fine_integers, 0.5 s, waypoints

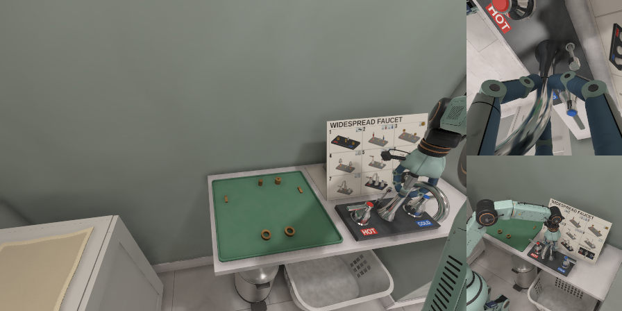R 362 -387 141, -9 0 -100, 49 -87 -4, 13, tips 0 -12 145, 11 7 144, -16 8 145. Base. Camera 59 197 604, 77 -12 -63, -16 -99 0
36215,-38735,14138,-30121,-7980,1357,1280,0,-1216,14542,1120,694,14436,-1579,837,14493,0,0,0

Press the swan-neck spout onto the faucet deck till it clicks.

36178,-38693,12158,-30164,-7975,1530,3329,-100,1987,12144,-2495,-1410,10908,2310,-1273,10981,-18,-25,1
